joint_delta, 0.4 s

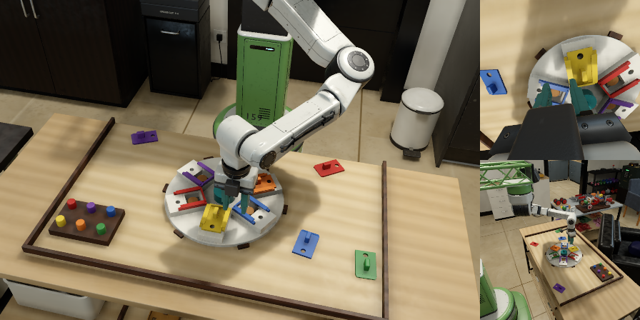R joints -66 64 102 99 -63 -84 -35, 737 67 101, 0 0 -100, -5 -100 0, 36. Torso joints 505. Base. Camera 1524 223 986, -73 -14 -67, -21 98 3

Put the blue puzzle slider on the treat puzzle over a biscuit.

R410519518424473553699500 B500500500
